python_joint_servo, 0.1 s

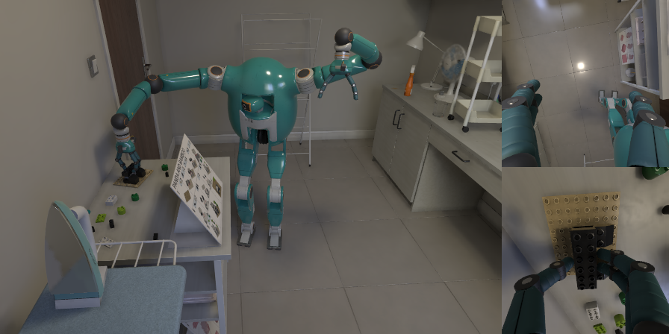R joints 84 81 -81 61 -74 71 90, 534 -550 814, 1 2 -100, 7 100 2, 33, tips 0 -25 144, 12 24 146, -12 25 146. L joints 86 114 -28 117 -61 102 -52, 359 379 1152, 22 0 -97, 0 -100 0, 126, tips 0 75 145, 12 -74 147, -12 -74 147. Torso joints 427. Base. Camera 1831 260 1618, -86 -15 -49, -17 99 -1
right.servo_j([1.459, 1.422, -1.418, 1.056, -1.295, 1.241, 1.568])
right.gripper.move(0.033)
right.move_thumb(0.000, -0.025, 0.144)
right.move_index(0.012, 0.024, 0.146)
right.move_middle(-0.012, 0.025, 0.146)
left.servo_j([1.498, 1.997, -0.481, 2.042, -1.070, 1.788, -0.903])
left.gripper.move(0.126)
left.move_thumb(0.000, 0.075, 0.145)
left.move_index(0.012, -0.074, 0.147)
left.move_middle(-0.012, -0.074, 0.147)
torso.move(0.427)
base.move(0.000, 0.000, 0.000)

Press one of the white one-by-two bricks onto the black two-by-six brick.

right.servo_j([1.475, 1.437, -1.415, 1.071, -1.298, 1.260, 1.576])
right.gripper.move(0.036)
right.move_thumb(0.000, -0.027, 0.144)
right.move_index(0.012, 0.026, 0.146)
right.move_middle(-0.012, 0.026, 0.146)
left.servo_j([1.497, 1.997, -0.482, 2.043, -1.070, 1.787, -0.904])
